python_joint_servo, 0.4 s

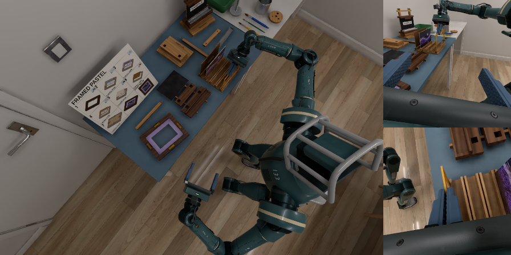R joints 59 88 -52 91 -56 83 -68, 420 -427 138, 20 57 -79, 94 -33 0, 2. L joints 31 49 -16 111 -46 70 -67, 398 134 225, -6 -100 -7, -98 8 -20, 110. Torso joints 254. Base. Camera 449 179 1154, 7 -23 -97, -95 -31 0
right.servo_j([1.028, 1.533, -0.903, 1.580, -0.983, 1.447, -1.193])
right.gripper.move(0.002)
left.servo_j([0.535, 0.847, -0.274, 1.932, -0.810, 1.217, -1.178])
left.gripper.move(0.110)
torso.move(0.254)
base.move(0.000, 0.000, 0.000)

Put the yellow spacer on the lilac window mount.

right.servo_j([1.086, 1.511, -0.848, 1.562, -1.000, 1.541, -1.130])
right.gripper.move(0.004)
